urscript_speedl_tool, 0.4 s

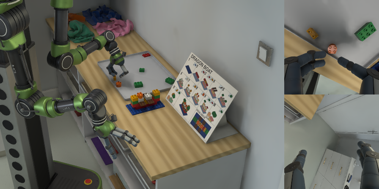R -72 1133 1282, 68 66 -31, 60 -75 -27, 126, tips 0 -75 146, 12 74 147, -12 74 147. L -140 1277 2071, 0 100 0, 82 0 -58, 26, tips 0 22 129, 12 -21 130, -12 -21 131. Base. Camera 2106, 0 56 83, 100 0 0

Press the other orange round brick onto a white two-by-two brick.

speedl(in_tool([0.000, 0.000, 0.000, 0.00, 0.00, 0.00]), a=5) # right
rq_move(0) # right
set_thumb([0.000, 0.000, 0.000]) # right
set_index([0.000, 0.000, 0.000]) # right
set_middle([0.000, 0.000, 0.000]) # right
speedl(in_tool([0.004, 0.000, 0.084, 0.00, 0.00, 0.00]), a=5) # left
rq_move(202) # left
set_thumb([0.000, 0.000, 0.000]) # left
set_index([0.000, 0.000, 0.000]) # left
set_middle([0.000, 0.000, 0.000]) # left
set_base([0.000, 0.000, 0.000])
